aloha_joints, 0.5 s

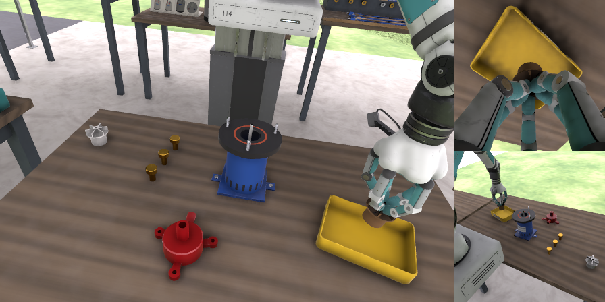R joints -31 62 66 0 53 -30, 639 347 108, 0 -1 -100, 48 88 -1, 8, tips 0 -6 144, 11 -1 143, 11 11 144, -10 12 144, -11 -1 143. Torso joints 776. Base. Camera 1047 107 475, -79 -11 -60, -19 98 7
[-0.539, 1.075, 1.152, -0.004, 0.918, -0.531, 0.05, 0.000, -0.006, 0.144, 0.011, -0.001, 0.143, 0.011, 0.011, 0.144, -0.010, 0.012, 0.144, -0.011, -0.001, 0.143, 0.776, 0.000, 0.000, 0.000]

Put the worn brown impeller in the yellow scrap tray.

[-0.537, 1.163, 1.117, 0.002, 0.856, -0.538, 0.19, 0.000, 0.024, 0.118, -0.024, 0.008, 0.108, -0.013, -0.019, 0.109, 0.014, -0.018, 0.109, 0.025, 0.007, 0.107, 0.776, 0.000, 0.000, 0.000]
